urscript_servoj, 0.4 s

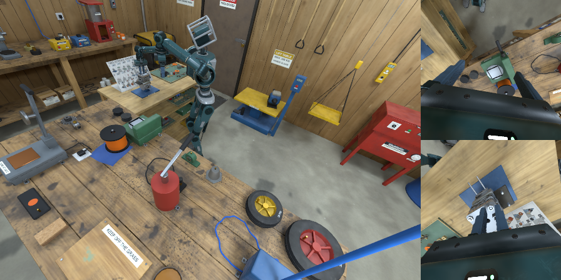R joints 87 33 -77 73 -96 99 -72, 563 -209 1091, 1 0 -100, 93 36 1, 19. L joints 151 56 -118 87 -59 115 -150, 390 357 1351, 0 0 -100, 0 100 0, 110. Torso joints 485. Base. Camera 433 1571 1887, -26 -67 -69, -96 25 12
servoj([1.5165, 0.5772, -1.3483, 1.2777, -1.6727, 1.7332, -1.2514]) # right
rq_move(212) # right
servoj([2.6341, 0.9757, -2.0656, 1.5205, -1.0242, 2.0104, -2.6158]) # left
rq_move(0) # left
set_torso([0.485])
set_base([0.000, 0.000, 0.0000])

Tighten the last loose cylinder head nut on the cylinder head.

servoj([1.5102, 0.5803, -1.3649, 1.2773, -1.6663, 1.7114, -1.8634]) # right
set_base([0.000, 0.000, 0.0001])
